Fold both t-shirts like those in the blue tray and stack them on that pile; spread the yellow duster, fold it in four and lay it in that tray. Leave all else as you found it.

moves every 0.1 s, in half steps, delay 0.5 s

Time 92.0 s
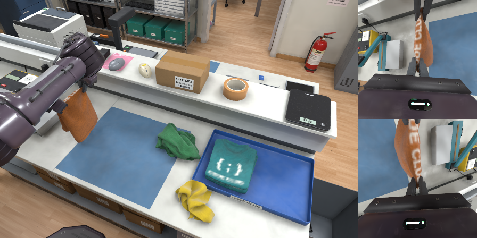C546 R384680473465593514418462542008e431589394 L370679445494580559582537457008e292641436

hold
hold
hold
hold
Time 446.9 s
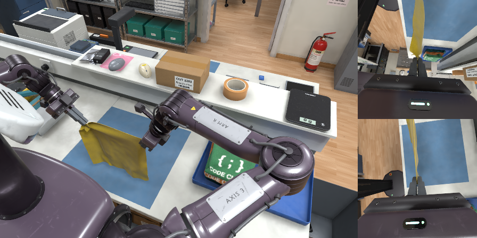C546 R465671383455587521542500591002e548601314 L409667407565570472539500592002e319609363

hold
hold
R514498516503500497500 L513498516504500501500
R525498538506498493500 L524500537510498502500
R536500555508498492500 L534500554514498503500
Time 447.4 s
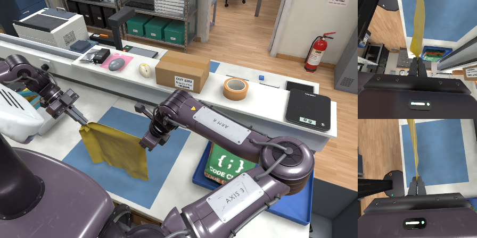C546 R465671383455587521542500591002e548601314 L409667407565570472539500592002e319609363

R541502564511500490500 L539500564515498504500
R544500571511500488500 L544500571519498505500
R545498574512500486500e476486529 L545500574520496503500
R545498574514500487500e474486528 L545498575520496503500e551472542
R543498573514500487500e474492530 L543498575520496503500
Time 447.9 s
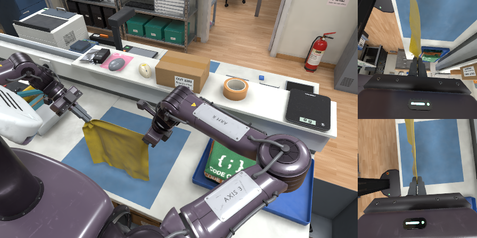C546 R468670388457587522541497591002e547601316 L411667411565572475539497592002e321608366

R540498570512500486500e471496534 L539496572520496503500
R536500567511500488500e471498532 L534498567518496503500
R534500567511502488500e469498531 L534498567518496503500
R536498569513502489500 L534498569518494503500
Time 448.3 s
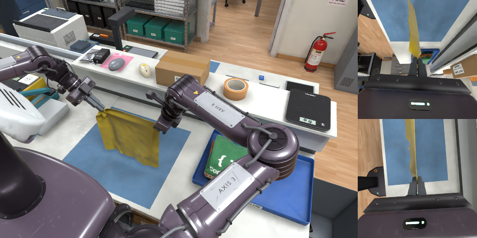C546 R477671404464589529540487591002e543599321 L420668427563576485537487592002e330603375

R536498569513502489500 L533498571518494503500
R534500569511504488500 L533500571518494501500
R533500566511504488500 L531502566518494501500
R529500563511502490500 L527500563518494503500
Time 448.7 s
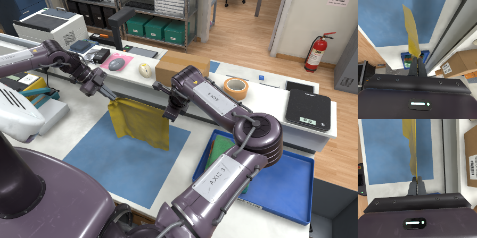C546 R486671422473589537538474589002e537597327 L430668446562579498536474590002e340598383

R526500552511502490500 L523500554516496502500
R523500541511504490500 L518502542514496502500
R516502527508502492500 L512502526512494503500
R510504511508502494500 L505504512508494502500
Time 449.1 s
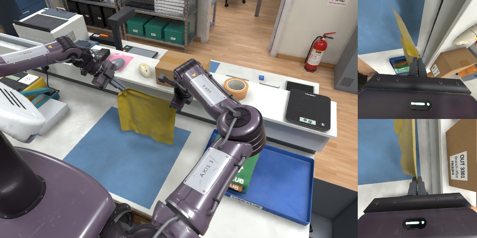C546 R494671438481587545537464586002e530598334 L437668462561579511533463587002e351598389

R501510494508502494500 L499510498505494503500
R498516485505502495500e505504497 L494516484503494503500
R494522476505502497500 L490520475503494503500
R490524468505502497500 L487526470501494504500
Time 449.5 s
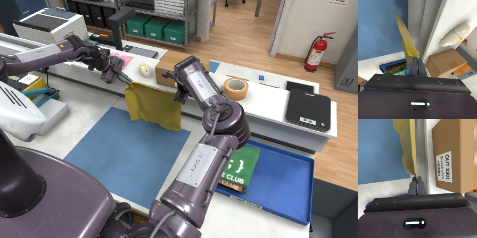C546 R499672449487585551536456583002e523600340 L442669473559578520531456584002e360599392

R487526462505500495500 L485524463499494504500
R484522457505500495500 L482522456497494503500
R481522446505502497500 L479522447497496503500
R477524438505502497500 L474524440497496503500
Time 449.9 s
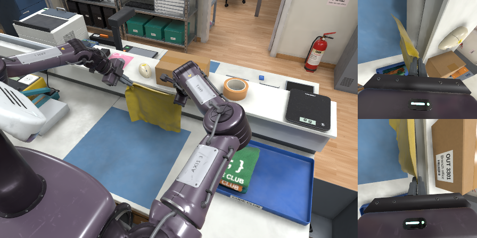C546 R499675450491583555535451580002e524601340 L442672474557578525528453583002e359600392

R475528438503500497500e519504484 L475526438497494503500
R476532440503500497500e510504492 L474532440495494503500
R478536441503502497500 L476538442495494505500
R478542441 L476544442495494505500
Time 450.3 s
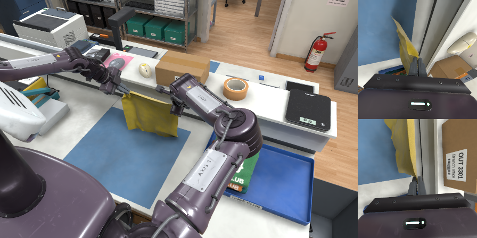C546 R495681442494581559534446577002e529602336 L438678465553580527525454585002e353601390

R478546441500500498500 L476546440495494505500
R478548441503500497500 L476550440495494505500
R478548443 L476550442497492505500
R478550443e499522504 L475552444497492503500e482526491
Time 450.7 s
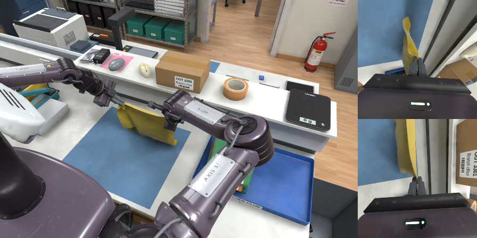C546 R490687429497579561533443575002e535603331 L432685452550582527523457587002e344603386

R477552445502500499500e497524505 L477552446495494503500e484526492
R477554445e497530505 L477554446495494505500e485528494
R479556447502500499500e497534505 L479556447495494505500e489530493
R480554449504500499500e495534505 L480558447495494503500
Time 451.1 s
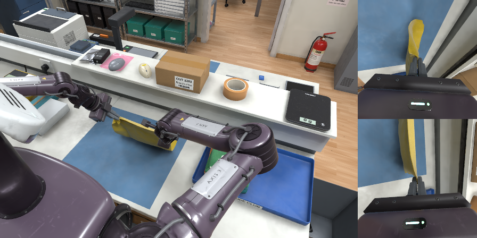C546 R485696418498578562532442575002e537607330 L428694441547584526521461590002e338607383

R480556447e492534506 L480558449495494503500
R480554447502500499500e492536506 L479554451495494503500
R482552450e495550497 L479554451495492505500
R481552452e500554492 L479554451495490505500e495528495
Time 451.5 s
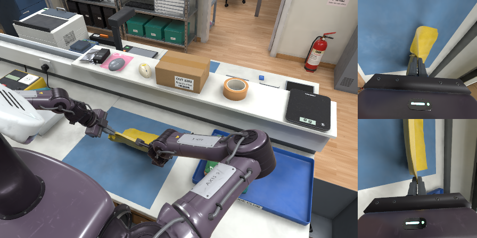C546 R479710405499577563532440574002e538612330 L422708428543587525516465592002e333612380

R481550452e501554488 L481552452495492503500
R483548454e497552489 L481548454495492503500
R486540459e497544489 L483540461496494501500
R488530466e499534489 L486532465498496501500
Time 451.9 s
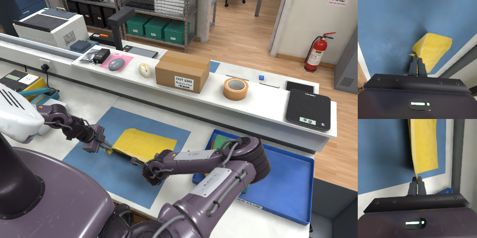C546 R475722394500576565531438572002e536620331 L418721418539589524513469594002e331617378

R491524471498500501500 L487526472498498501500
R492520475 L490520475
R493514480498500501500 L492514482
R496510484496500501500 L493510486498500500500
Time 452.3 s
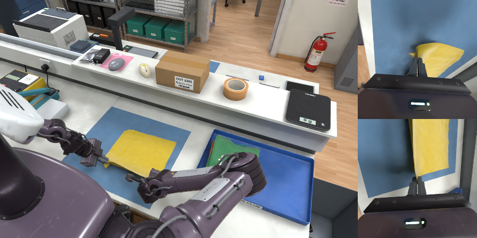C546 R470733384500576565531439572002e536632329 L413732408536591522507473596002e330622377

hold
R501500496
L500498498
hold
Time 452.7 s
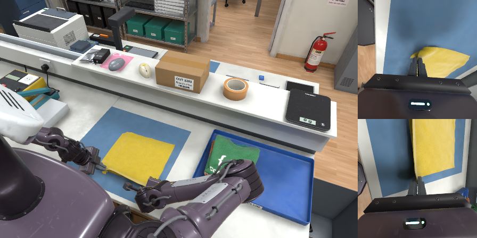C546 R468738379499577564532439573002e536637327 L411738403535591521506475597002e330624376

R501498496500500500514 L501498496500500500505
R501498496500500500505
R500498498502502500507 L500498498502500500508
hold
R501498496500500500500
